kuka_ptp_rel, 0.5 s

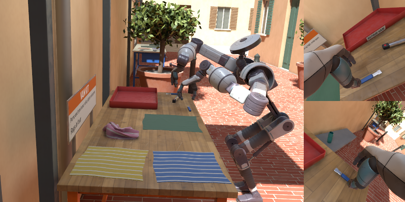R joints 153 34 -110 114 -89 110 -29, 674 -151 941, 0 -1 -100, 21 -98 1, 61, tips 22 17 153, 29 98 155, 6 98 154. L joints 93 72 -39 135 65 -89 53, 615 305 942, 0 0 -100, -100 0 0, 61, tips 21 -16 153, 29 -97 155, 6 -97 155. Torso joints 270. Base. Camera 876 2398 1459, -1 -97 -26, -100 -1 4

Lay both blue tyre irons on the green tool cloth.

R: PTP_REL {A1 0.24, A2 -2.40, A3 -3.01, A4 -2.09, A5 6.11, A6 -0.71, A7 10.96}
R: GRIP(46.9)
R: SET_thumb({thumb_x 0.0, thumb_y 6.8, thumb_z 0.0})
R: SET_index({index_x -0.1, index_y -6.6, index_z 0.0})
R: SET_middle({middle_x 0.0, middle_y -4.8, middle_z 0.0})
L: PTP_REL {A1 -2.03, A2 1.48, A3 -0.57, A4 3.14, A5 -1.53, A6 1.26, A7 2.50}
L: GRIP(46.4)
L: SET_thumb({thumb_x 0.0, thumb_y -6.3, thumb_z 0.0})
L: SET_index({index_x 0.0, index_y 4.7, index_z 0.0})
L: SET_middle({middle_x 0.0, middle_y 3.2, middle_z 0.0})
